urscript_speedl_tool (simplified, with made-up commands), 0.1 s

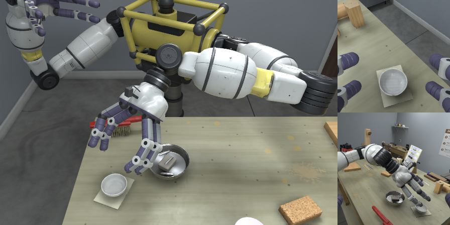R -358 361 956, 79 7 -60, -59 -13 -79, 202, tips 29 -117 235, 29 116 235, -29 116 235, -29 -116 235. L -161 633 549, -48 62 -62, -79 0 61, 129, tips 29 77 234, 29 -77 235, -29 -77 235, -29 77 235. Camera 1706, 0 65 76, 100 0 0

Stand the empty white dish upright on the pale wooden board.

right: speedl(in_tool([0.000, 0.000, -0.001, 0.00, 0.00, 0.00]), a=5)
right: rq_move(0)
right: set_thumb([0.000, 0.000, 0.000])
right: set_index([0.000, 0.000, 0.000])
right: set_middle([0.000, 0.000, 0.000])
right: set_ring([0.000, 0.000, 0.000])
left: speedl(in_tool([0.042, -0.005, -0.118, 0.00, 0.00, 0.00]), a=5)
left: rq_move(92)
left: set_thumb([0.000, 0.000, 0.000])
left: set_index([0.000, 0.000, 0.000])
left: set_middle([0.000, 0.000, 0.000])
left: set_ring([0.000, 0.000, 0.000])
